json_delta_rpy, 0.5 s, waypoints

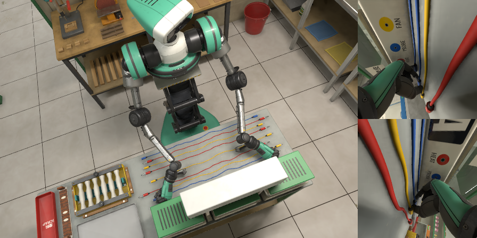R 631 -352 10, -1 -85 -53, 100 -2 1, 6, tips 14 31 125, 15 61 125, 6 44 75, -10 40 66, -22 39 60. L 623 355 10, 0 85 -53, -100 -2 -2, 7, tips 14 -31 124, 15 -63 125, 6 -44 74, -10 -40 66, -22 -39 60. Base. Camera 927 -148 1370, -46 4 -88, 33 94 -12

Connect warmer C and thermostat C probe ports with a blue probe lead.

{"right": {"position": {"x": -0.3, "y": 0.0, "z": -2.7}, "rotation": {"roll": 0.2, "pitch": 0.3, "yaw": 0.0}, "grip": 0.00, "thumb": {"thumb_x": 1.3, "thumb_y": 10.0, "thumb_z": -1.6}, "index": {"index_x": 1.1, "index_y": -9.7, "index_z": -1.9}, "middle": {"middle_x": 0.0, "middle_y": 0.0, "middle_z": -1.0}, "ring": {"ring_x": -0.1, "ring_y": -0.9, "ring_z": -0.3}, "little": {"little_x": 1.0, "little_y": 0.0, "little_z": -1.0}}, "left": {"position": {"x": 0.0, "y": 0.5, "z": -2.1}, "rotation": {"roll": -0.1, "pitch": 0.2, "yaw": 0.0}, "grip": 0.00, "thumb": {"thumb_x": 1.2, "thumb_y": -6.6, "thumb_z": 0.0}, "index": {"index_x": 1.1, "index_y": 8.3, "index_z": -0.3}, "middle": {"middle_x": -0.1, "middle_y": 0.1, "middle_z": 0.0}, "ring": {"ring_x": 0.0, "ring_y": 0.0, "ring_z": 0.1}, "little": {"little_x": 0.4, "little_y": -0.1, "little_z": -0.3}}, "base": {"forward": 0.0, "left": -0.2, "turn_left": 0.0}}
